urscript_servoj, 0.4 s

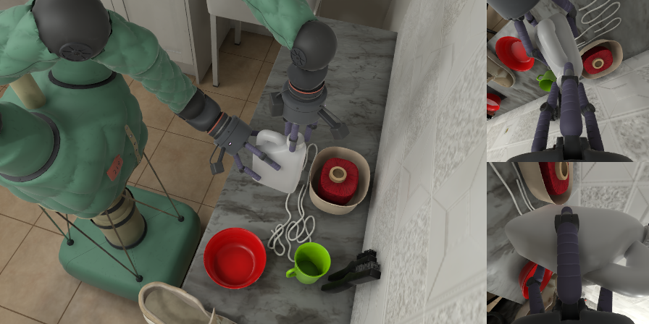R joints -31 38 35 99 -129 59 32, 577 42 184, 86 -10 -50, 48 44 76, 91. L joints -16 41 8 71 -21 66 -156, 620 52 296, 1 0 -100, 4 100 0, 35. Torso joints 239. Camera 664 -444 942, -17 52 -84, 95 31 0
servoj([-0.5403, 0.6590, 0.6126, 1.7361, -2.2555, 1.0384, 0.5538]) # right
rq_move(28) # right
servoj([-0.2856, 0.7214, 0.1414, 1.2405, -0.3722, 1.1569, -2.7283]) # left
rq_move(166) # left
set_torso([0.239])

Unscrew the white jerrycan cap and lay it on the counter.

servoj([-0.6080, 0.7278, 0.5838, 1.6607, -2.0395, 1.0948, 0.5275]) # right
rq_move(124) # right
servoj([-0.2887, 0.7134, 0.1692, 1.2127, -0.3733, 1.1717, -1.8062]) # left
rq_move(190) # left
